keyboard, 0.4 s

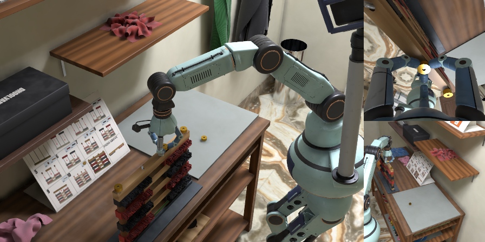R -68 1007 1142, 0 100 -1, 19 0 98, 20, tips 0 -19 132, 15 9 132, -16 8 132. Base. Camera 1289, 0 61 79, 100 1 0

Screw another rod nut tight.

> e41 z2 thumb 0 -6 2 index 7 4 4 middle -8 5 4
